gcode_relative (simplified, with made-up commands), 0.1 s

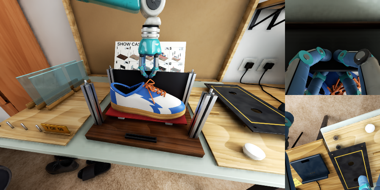R 362 -334 312, 1 0 -100, 69 73 1, 126, tips 0 -71 123, 96 0 108, 0 71 123, -96 0 109. L 500 192 160, -1 0 -100, 89 -45 -1, 9, tips 0 11 122, 11 0 123, 0 -11 123, -11 0 123. Base. Head 28 32. Camera 156 41 292, 76 39 -52, 46 -89 0

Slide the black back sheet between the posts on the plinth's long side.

T2 G91 G1 X0.0 Y0.0 Z0.0 A0.0 B0.0 C0.0 S13.2
T2 M100 (thumb) 0.0 1.0 0.0
T2 M100 (index) 1.3 0.0 0.0
